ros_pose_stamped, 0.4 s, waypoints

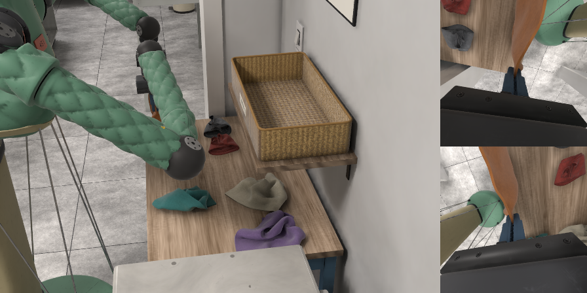R 453 161 1014, 0 11 -99, 100 1 0, 3. L 452 373 1013, 0 -11 -99, -100 -1 0, 3. Base. Camera 495 -1550 1871, 9 85 -52, 99 -12 -3
right_pose: {position: {x: 0.4534, y: 0.1612, z: 1.0141}, orientation: {x: -0.703, y: -0.709, z: -0.037, w: 0.037}}
right_gripper: {position: 0.0028}
left_pose: {position: {x: 0.4517, y: 0.3732, z: 1.0128}, orientation: {x: 0.709, y: -0.703, z: 0.039, w: 0.038}}
left_gripper: {position: 0.0030}
base: {forward: 0.0000, left: 0.0000, turn_left: 0.000}

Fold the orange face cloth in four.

right_pose: {position: {x: 0.4751, y: 0.1613, z: 0.9773}, orientation: {x: -0.703, y: -0.709, z: -0.033, w: 0.041}}
right_gripper: {position: 0.0010}
left_pose: {position: {x: 0.4728, y: 0.3738, z: 0.9768}, orientation: {x: 0.708, y: -0.704, z: 0.039, w: 0.038}}
left_gripper: {position: 0.0029}
